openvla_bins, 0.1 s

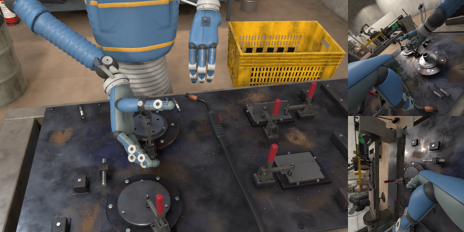R -49 53 952, 86 32 -40, -33 94 5, 154, tips 26 -17 196, 37 167 198, 7 168 200, -22 170 193. L 93 -183 1240, 2 78 62, 13 -62 78, 90, tips 27 -17 199, 37 -132 200, 7 -133 200, -22 -133 194. Camera 849, 0 -77 -64

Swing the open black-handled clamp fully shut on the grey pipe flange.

129 122 131 118 117 127 255 128 128 128 128 128 128 128 128 128 128 128 128 128 128 128 128 128 128 149 128 128 128 128 128 128 128 128 128 128 128 128
